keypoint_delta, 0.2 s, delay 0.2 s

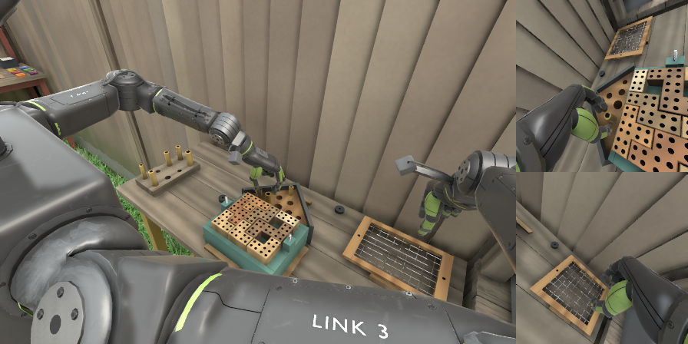R 357 404 364, 0 100 -1, 47 1 88, 24, tips 15 20 124, 15 74 126, 6 44 74, -10 40 66, -22 39 59. L 30 487 559, 2 100 -4, -99 2 -13, 31, tips 15 -24 125, 24 -70 126, 7 -70 125, -10 -42 58, -22 -41 53. Base. Camera 593, 1 60 80, 100 -1 0

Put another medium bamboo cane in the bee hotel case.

R499499500498501496502501504t500500500i500500500m500500500r500500499l501500499 L415467524492500508505500497t500503500i500497500m500496500r500500506l501502505 B500500500
